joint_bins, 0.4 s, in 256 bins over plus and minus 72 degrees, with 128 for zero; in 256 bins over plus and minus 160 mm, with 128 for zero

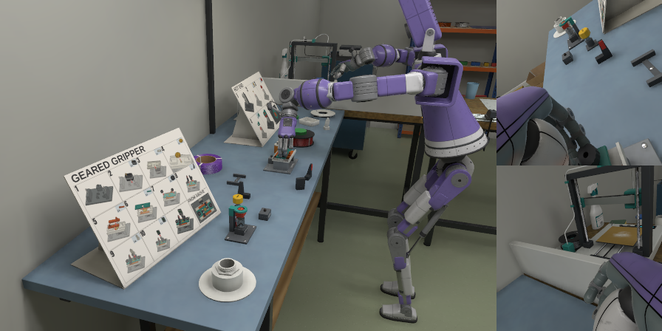R joints 100 87 -76 131 -142 76 -45, 496 -371 227, 66 24 -71, 34 -94 0, 30, tips 16 16 107, 16 78 108, 6 44 74, -10 40 66. L joints 112 44 -107 60 66 -94 118, 566 450 76, -1 0 -100, 18 -98 0, 1, tips 6 -42 123, 23 -64 125, 6 -52 124, -10 -40 63. Torso joints 472. Base. Camera 239 1912 657, 28 -88 -39, -95 -31 0

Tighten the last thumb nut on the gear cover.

128 128 128 128 128 128 128 79 128 128 128 128 128 128 128 128 128 128 128 128 129 133 127 137 124 133 122 2 128 128 128 128 129 127 128 128 128 128 127 124 128 128 128 128
